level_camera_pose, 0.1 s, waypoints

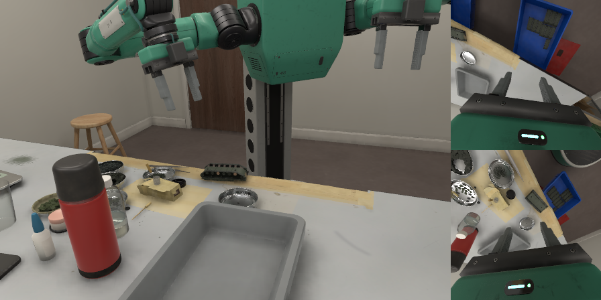R -100 171 702, 24 96 -14, 73 -8 68, 62. L 342 116 687, -8 99 -14, 99 7 -9, 62. Camera 1122, -2 38 92, 100 6 0
R475543425524596486573492568062 L585529422492599486599507491062

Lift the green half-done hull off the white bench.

R476548427533593484563491577062 L582532419488598482596508474062
